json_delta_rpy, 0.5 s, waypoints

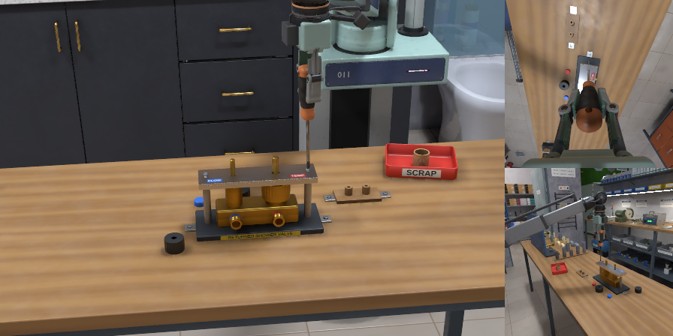R 832 -265 273, 0 0 -100, 98 20 0, 30. Base. Camera 2130 -461 798, -89 6 -46, 8 100 -2

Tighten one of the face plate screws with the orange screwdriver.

{"arm": {"position": {"x": -1.4, "y": 0.4, "z": -0.2}, "rotation": {"roll": 0.0, "pitch": 0.0, "yaw": 72.1}, "grip": 0.22}, "base": {"forward": 0.0, "left": 0.1, "turn_left": 0.0}}
